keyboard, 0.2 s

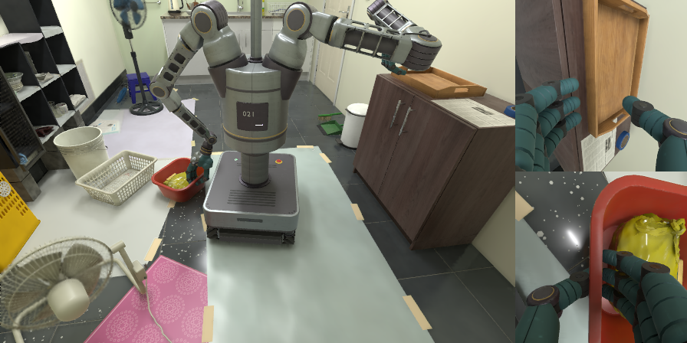R -430 1163 1477, -36 91 -19, -86 -25 44, 0, tips 0 -17 231, 37 10 235, 0 8 234, -37 7 233. L 826 351 1523, 70 71 9, 70 -71 10, 79, tips 0 55 232, 37 -52 235, 0 -52 234, -37 -52 234. Camera 1287, 1 59 81, 100 -1 0

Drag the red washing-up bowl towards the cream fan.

R> a5 r1 s35 q2 index 0 -1 0
